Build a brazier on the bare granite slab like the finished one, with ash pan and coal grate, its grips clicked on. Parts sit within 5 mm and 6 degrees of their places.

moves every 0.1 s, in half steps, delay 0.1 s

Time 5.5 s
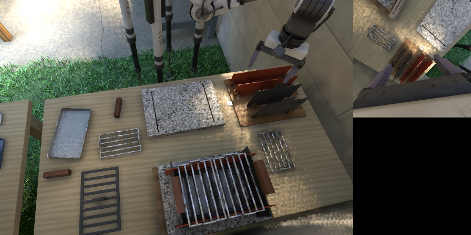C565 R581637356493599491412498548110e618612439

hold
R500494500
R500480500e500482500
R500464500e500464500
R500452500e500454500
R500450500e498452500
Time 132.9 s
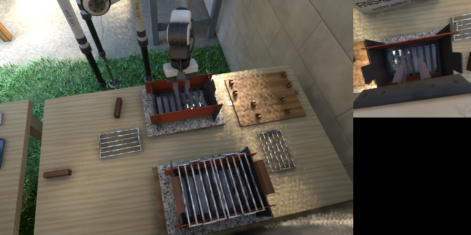C565 R511667354509595471404501472028e513605462

R454488442492464496500e510490434
R456496442492462496500e515506428
R456498442490462494500e511504422
R454498444490462494500e509510418
R450500448492464494500e503508410
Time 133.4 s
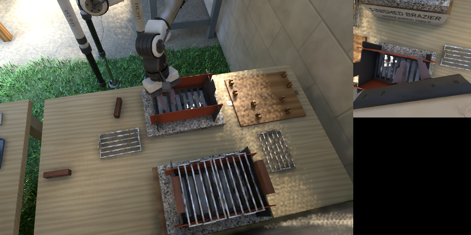C565 R500664339524592470419502441028e515601444

R450504452494464494500e491490406
R450508456494462494500e483484405
R447510460492462494500e483506403
R443514464494462494500e485526401
R441520470494462492500e476522399
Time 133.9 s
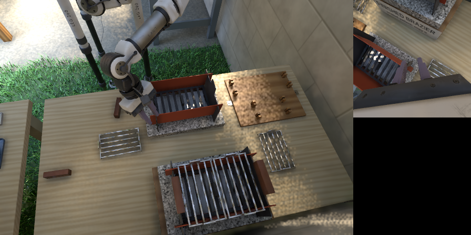C565 R486666327540588475444502417028e513601418

R437524474496464492500
R435526480496464492500
R433530484496462490500e443494402
R430534488498462490500e437500404
R430536490498464492500
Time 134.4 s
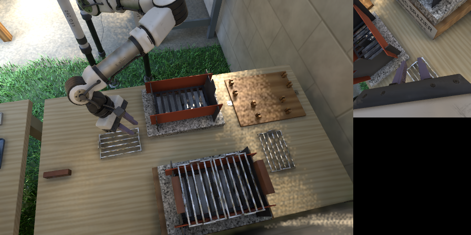C565 R468673321554584489477502403028e502604391

R428538491498464492500e431516416
R430536492498464490500e423504421
R432534492498466492500e426510431
R440530494498470494500e432504446
R456524496498476494500e441498460
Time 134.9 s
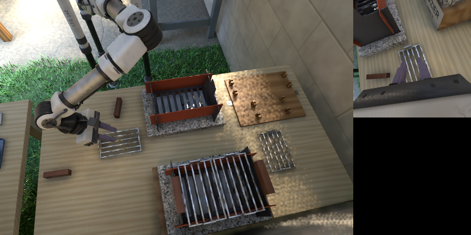C565 R450683318561579507510501401028e483607369

R472514497498484496500
R486506498
hold
hold
R512520502
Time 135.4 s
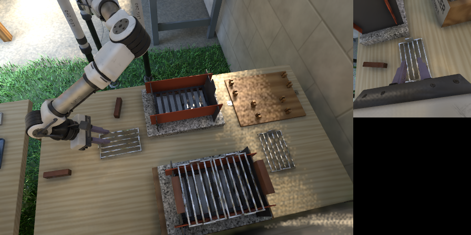C565 R445685318562577512520500402028e474608363

R522540505
R530554507
R532560507
R526556507
R518544505
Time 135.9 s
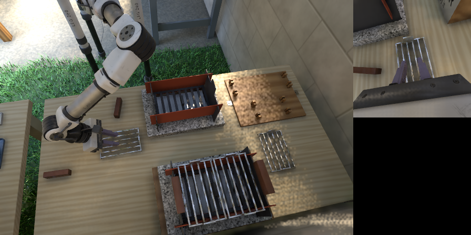C565 R451698319562578512520500402028e477613363

R512536502
R508532500
R502518500
R500506500
hold
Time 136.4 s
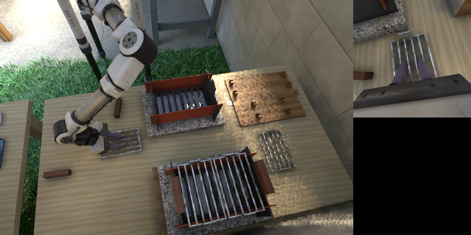C565 R453705320562578512520500402028e478618363

hold
R500500500500500500471
hold
hold
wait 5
R500476500
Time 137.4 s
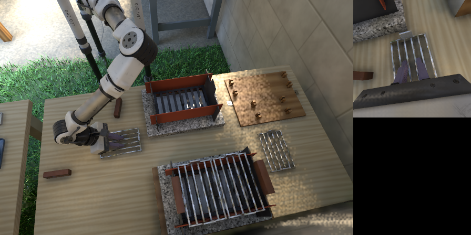C565 R453705320562578512520500402024e479618363

R500448500
R500420500
R504402502500502500500
R510394504500506500500
R520394509500510500500
